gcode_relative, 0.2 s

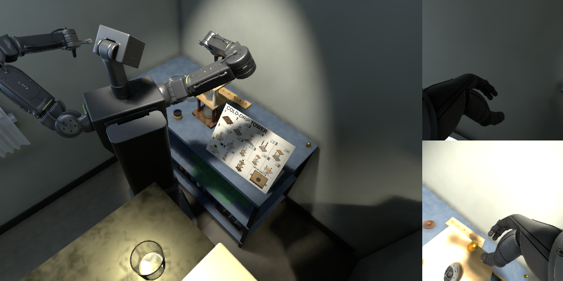R 267 -551 1162, 4 1 -100, 29 -96 1, 34, tips 12 16 105, 20 63 105, 6 62 105, -8 34 55, -18 33 50. L 520 119 1262, 32 6 -95, -93 -15 -32, 33, tips 12 -17 105, 20 -62 106, 6 -62 105, -9 -34 55, -18 -33 50. Base. Camera -721 74 1952, 53 -33 -78, -47 -88 4

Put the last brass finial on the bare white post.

T1 G91 G1 X-0.4 Y-0.1 Z0.1 A0.0 B0.0 C0.0 S33.9
T2 G91 G1 X-0.3 Y-0.1 Z0.1 A0.0 B0.0 C0.0 S32.2
M100 (base) 1.5 1.5 -1.0
